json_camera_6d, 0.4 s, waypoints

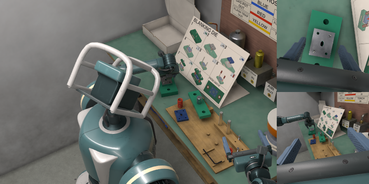R 351 155 1179, -7 -62 78, 98 -20 -7, 110. L 148 -82 1859, 0 30 95, 98 -19 6, 77. Base. Camera 1275, -9 -73 -67
{"right": {"position": [0.351, 0.155, 1.179], "rotation": [-0.200, -0.761, -0.617, 0.977, -0.200, -0.070], "gripper": 0.110}, "left": {"position": [0.148, -0.082, 1.859], "rotation": [-0.197, -0.935, 0.296, 0.980, -0.188, 0.060], "gripper": 0.077}, "base": [0.000, 0.000, 0.000]}

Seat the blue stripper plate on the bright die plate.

{"right": {"position": [0.351, 0.155, 1.179], "rotation": [-0.200, -0.761, -0.617, 0.977, -0.200, -0.070], "gripper": 0.110}, "left": {"position": [0.185, -0.003, 1.726], "rotation": [-0.188, -0.934, 0.304, 0.982, -0.179, 0.059], "gripper": 0.077}, "base": [0.000, 0.000, 0.000]}
